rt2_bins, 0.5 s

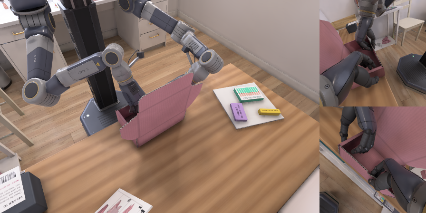R 500 -17 43, -19 0 -98, 96 20 -19, 0, tips 15 38 124, 21 51 125, 5 50 124, -12 45 120, -28 50 109. L 526 112 53, -37 -5 -93, -2 100 -4, 30, tips 15 -24 124, 21 -69 125, 4 -70 125, -16 -89 124, -28 -72 109. Base. Camera 948 -235 639, -51 38 -77, 57 82 2

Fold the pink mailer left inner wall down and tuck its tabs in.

0 127 128 128 128 128 128 255 128 128 128 128 128 128 128 128 128 128 128 128 128 128 128 126 128 170 124 80 131 175 128 128 128 128 128 128 128 128 128 130 140 126 128 128 128 128 128 128
